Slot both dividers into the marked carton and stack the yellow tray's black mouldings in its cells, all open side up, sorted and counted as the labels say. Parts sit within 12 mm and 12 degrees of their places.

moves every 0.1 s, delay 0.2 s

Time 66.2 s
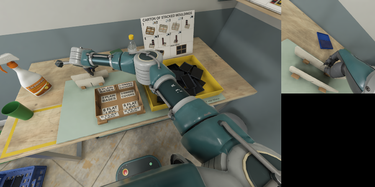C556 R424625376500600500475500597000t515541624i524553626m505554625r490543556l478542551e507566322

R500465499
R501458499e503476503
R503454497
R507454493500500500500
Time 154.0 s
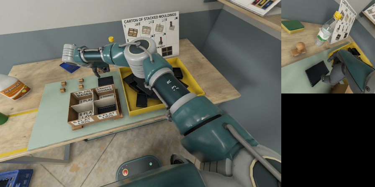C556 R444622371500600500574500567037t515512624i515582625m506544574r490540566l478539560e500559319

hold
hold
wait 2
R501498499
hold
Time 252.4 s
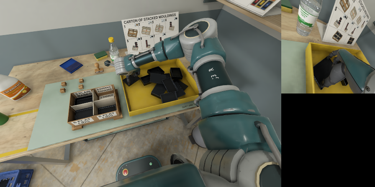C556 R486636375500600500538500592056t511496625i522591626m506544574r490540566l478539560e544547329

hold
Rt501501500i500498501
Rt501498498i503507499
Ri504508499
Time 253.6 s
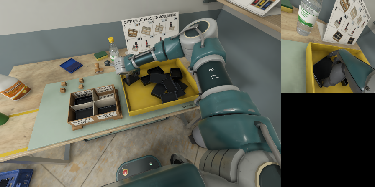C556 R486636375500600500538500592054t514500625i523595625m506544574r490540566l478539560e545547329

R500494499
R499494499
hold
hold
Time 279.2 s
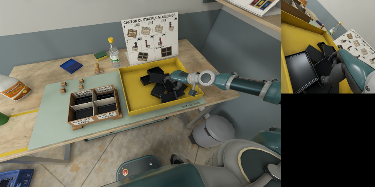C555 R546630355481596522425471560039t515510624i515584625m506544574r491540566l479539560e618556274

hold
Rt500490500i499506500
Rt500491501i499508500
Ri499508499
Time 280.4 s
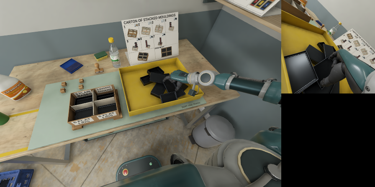C555 R546630356481596522425471560056t511496625i514591626m506544574r491540566l479539560e618556274

Rt505492498
hold
Rt501499499i500504499
Rt500497499i499502500
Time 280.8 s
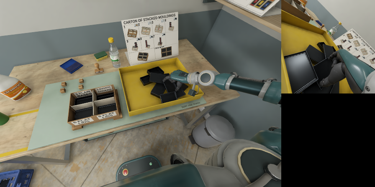C555 R546630356481596522425471560056t513497625i514592626m506544574r491540566l479539560e618556274

Rt500495499i499505499
hold
Rt501494499i500508498
Rt501493499
hold
Rt502493499i501508498
hold
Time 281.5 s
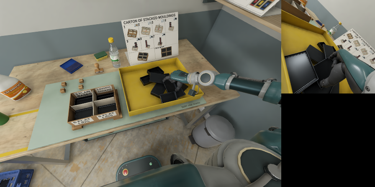C555 R546630355481596521425472560056t512498625i514593626m506544574r491540566l479539560e618556274

hold
hold
R496500500
R495498502
R495497504
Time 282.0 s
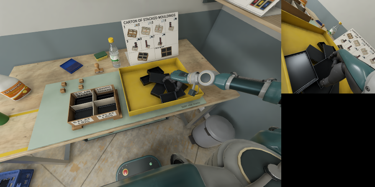C555 R546630356481596521425472560056t513498625i515593625m506544574r491540566l479539560e618556274

R496495505
R497492502
R499488499
R500486497
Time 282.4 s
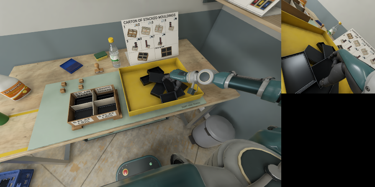C556 R545629357481596521425472560056t514498625i515593625m506544574r491540566l479539560e617556275

R501485496
R500489497
hold
hold
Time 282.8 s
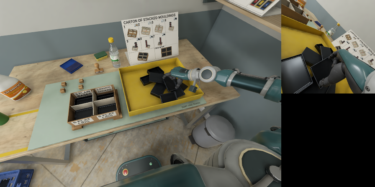C555 R545624357481596522425471560056t514498625i515593625m506544574r491540566l479539560e618555273

hold
hold
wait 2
R496477498500492497500
R490458496501483494500
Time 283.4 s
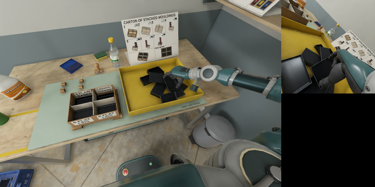C556 R545623357481596521425472559056t514498625i515593625m506544574r491540566l479539560e618555273

R474457490501477492500
R459475483500476492500
R449489479500477493500
R447496478500479494500
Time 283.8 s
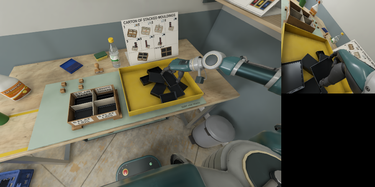C555 R534610352485597517408480533056t514498625i515593625m506544574r491540566l479539560e617555277

R446498477500479494500e482500536
R446499477500479494500
R445499477499479495500
R446500477499480495500t501495499i499498501
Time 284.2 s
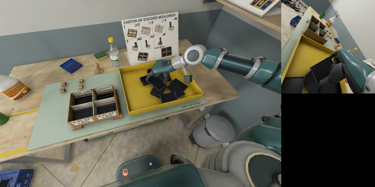C556 R513609343489599513401488504056t514498625i515593625m506544574r491540566l479539560e609555291

R446500477499480495500t501493498i498496501
R446499477499479495500t501492498e458500541
R446499477498479496500i498500500e455497539
R446499477498479496500i500505499
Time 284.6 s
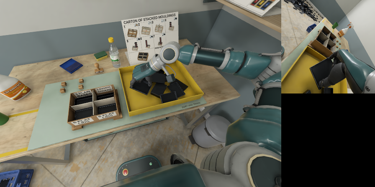C556 R495610335492599509402495479059t515493624i513589626m506544574r491540566l479539560e595556308

R446500476498480496500t500502501i503509499
R446499476498480496500t500504501i504509499
R447500477498479497500t500505501i504507499e440503525
R448500478498479497500i504506499e439504520
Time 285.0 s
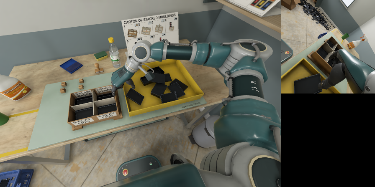C556 R474610326497600504412499452064t515492624i515597625m506544574r491540566l479539560e573556322

R454507480498481497500i505505499e442508514
R462512482498483498500e448510509
R478511489498489499500i502503499
R491504495
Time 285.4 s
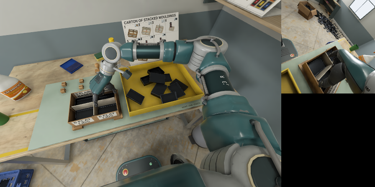C556 R456612319500600501429500430064t515495624i521603624m506544574r491540566l479539560e550558329

Ri500501500
hold
hold
Ri500502500
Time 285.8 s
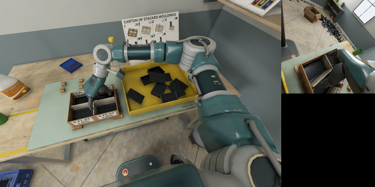C556 R453612318500600500431500427064t515495624i521605624m506544574r491540566l479539560e547558329

hold
R500500500i500503499
Ri501504498
hold
R500500499i500503499
Ri500499501
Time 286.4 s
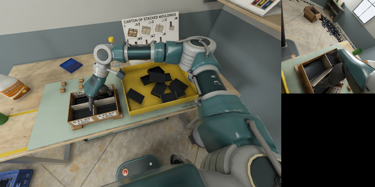C556 R453612318500600500431500427067t515495624i522611622m506544574r491540566l479539560e547558329

Ri500498501
R510497503500504502500t500506500i493483503
R529491512498512507500t500511500i493484503
R547490520496519511500t500512500i495485502
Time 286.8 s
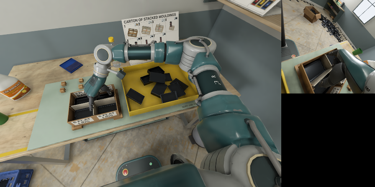C556 R455612319499600500430499428064t515496624i520606624m506544574r491540566l479539560e549558329

R556494523494521513500t500505500i499488501e579509474
R557499523493522513500t500503500i500493500
R556500523492522512500t500513499i500491500m500500499r500500499l500500499
R556502523490522512500t500504500i500501500m500500501r499500500l501500500
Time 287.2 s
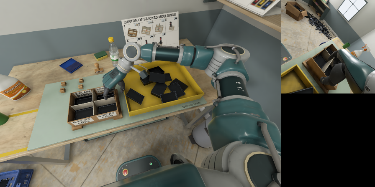C556 R477610328479598495413479455043t515507624i515587626m506544574r491540566l479539560e578562319

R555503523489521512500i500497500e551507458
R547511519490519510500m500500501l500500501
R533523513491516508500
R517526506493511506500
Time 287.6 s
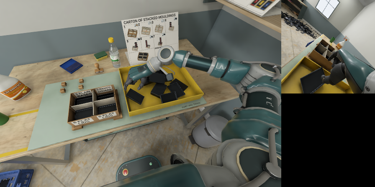C556 R495611336464593490409462482038t515511624i515584626m506544575r490540566l479539560e599566303

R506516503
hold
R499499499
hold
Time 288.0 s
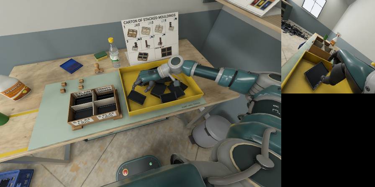C556 R500618338457590489410457493038t515511624i515583626m506544575r490540566l478539560e602570299

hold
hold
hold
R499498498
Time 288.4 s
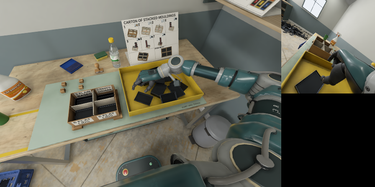C556 R500618338458590489410457493038t515511624i515583626m506544575r490540566l478539560e602569299

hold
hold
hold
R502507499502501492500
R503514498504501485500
